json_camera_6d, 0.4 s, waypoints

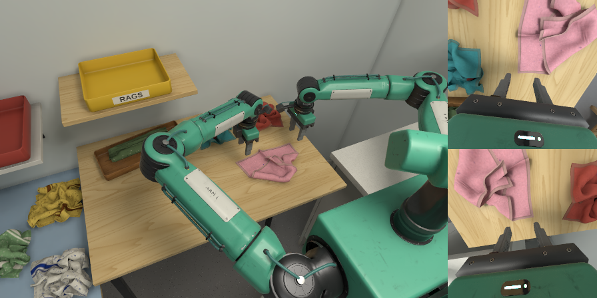R 286 -65 1166, -1 66 75, -39 -69 61, 50. L 78 -9 1114, -1 66 75, 39 70 -60, 50. Base. Camera 921, 1 -67 -74
{"right": {"position": [0.286, -0.065, 1.166], "rotation": [-0.921, 0.284, -0.267, -0.390, -0.691, 0.609], "gripper": 0.050}, "left": {"position": [0.078, -0.009, 1.114], "rotation": [0.922, -0.285, 0.262, 0.387, 0.698, -0.603], "gripper": 0.050}, "base": [0.000, 0.000, 0.000]}

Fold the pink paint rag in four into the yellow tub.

{"right": {"position": [0.284, -0.012, 1.232], "rotation": [-0.923, 0.283, -0.261, -0.385, -0.693, 0.609], "gripper": 0.050}, "left": {"position": [0.074, 0.061, 1.164], "rotation": [0.851, -0.386, 0.357, 0.526, 0.641, -0.560], "gripper": 0.050}, "base": [0.000, 0.000, 0.000]}
